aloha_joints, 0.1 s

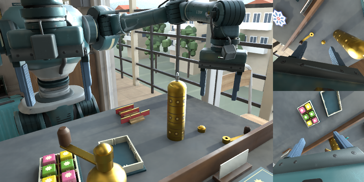R joints 117 27 -106 84 -67 90 -99, 502 -122 240, 1 0 -100, 45 89 0, 92. L joints 104 38 -106 67 -76 88 -36, 571 284 156, -2 0 -100, -90 -44 1, 71. Torso joints 390. Base. Camera 878 -215 382, -76 54 -36, 59 80 -4
[1.820, 0.663, -1.855, 1.176, -1.335, 1.544, -0.631, 0.65, 2.040, 0.470, -1.843, 1.460, -1.162, 1.569, -1.736, 0.84, 0.390, 0.000, 0.000, 0.000]

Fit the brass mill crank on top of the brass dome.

[1.724, 0.642, -1.846, 1.096, -1.380, 1.482, -1.050, 0.39, 2.040, 0.470, -1.843, 1.460, -1.162, 1.569, -1.736, 0.84, 0.390, 0.000, 0.000, 0.000]
